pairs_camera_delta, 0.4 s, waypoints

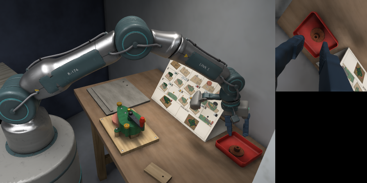R 382 161 940, 25 80 54, -89 -4 46, 40. Base. Camera 759, 1 -84 -54

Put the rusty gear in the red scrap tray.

position x=-27 y=-18 z=-18 rotation rx=-0.2 ry=-0.3 rz=+0.5 grip=+10 | base forward=+0 left=+0 turn_left=+0.0
